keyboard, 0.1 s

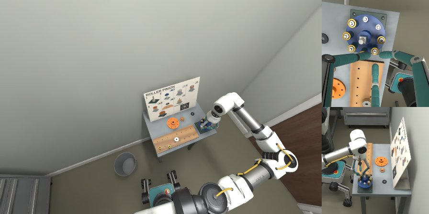R 318 828 332, 0 100 0, -3 0 -100, 22, tips 0 -18 199, 15 8 200, -15 8 199. Base. Camera 1725, 0 86 52, 100 1 0

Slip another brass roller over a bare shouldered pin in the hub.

> a19 f1 s9 e2 z3
